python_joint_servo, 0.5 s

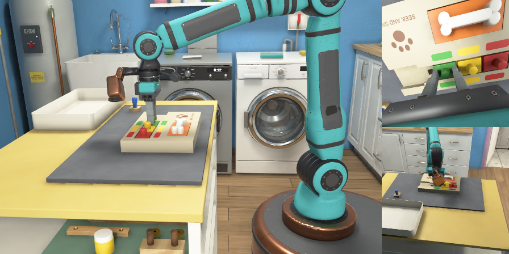R joints -13 0 108 0 72 14, 634 130 61, 0 0 -100, 2 100 0, 34. Camera 434 1238 385, 7 -95 -30, -100 -6 -3
arm.servo_j([-0.225, 0.007, 1.879, -0.003, 1.253, 0.241])
arm.gripper.move(0.034)

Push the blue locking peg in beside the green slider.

arm.servo_j([-0.208, -0.001, 1.827, -0.003, 1.314, 0.224])
